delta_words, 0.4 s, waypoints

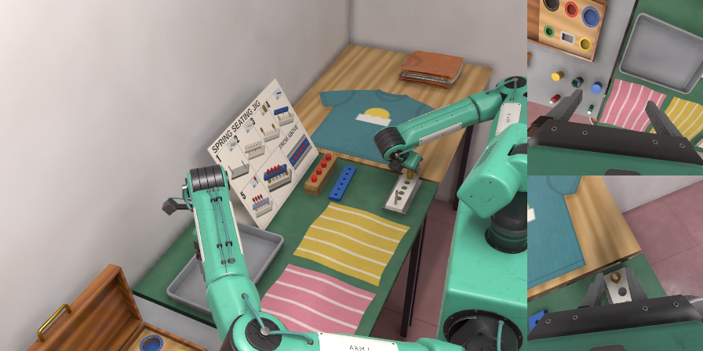R 377 1129 1435, 43 78 46, 74 -1 -67, 38. L -158 940 908, 0 100 0, 34 0 94, 110. Base. Camera 1200, -4 62 78, 100 6 0

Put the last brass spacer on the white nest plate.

R left 41 up 39 near 14 tipnear 11 ccw 6 tipleft 9 close 6 L right 0 B500500500
